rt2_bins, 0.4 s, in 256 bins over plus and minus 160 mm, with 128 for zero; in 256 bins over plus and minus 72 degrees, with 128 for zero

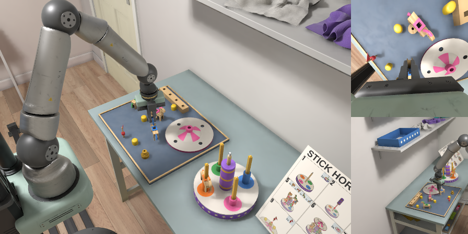R 473 91 871, 0 0 -100, 94 -34 0, 7. Camera 55 -749 1708, 40 63 -67, 83 -56 -3

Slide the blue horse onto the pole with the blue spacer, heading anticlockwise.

0 149 70 177 128 128 127 255
